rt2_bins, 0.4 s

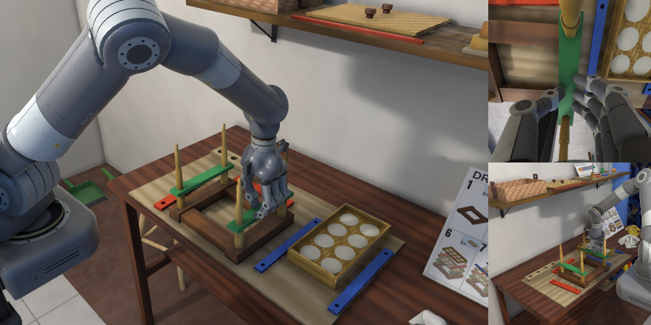R 532 -221 145, 0 0 -100, -3 -100 0, 12, tips 0 -20 176, 30 16 178, 0 16 178, -30 15 179. Camera -133 -742 786, 64 56 -52, 66 -75 2

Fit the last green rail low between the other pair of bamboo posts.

0 128 129 118 128 128 128 255 128 128 128 128 128 128 128 128 128 128 128 128
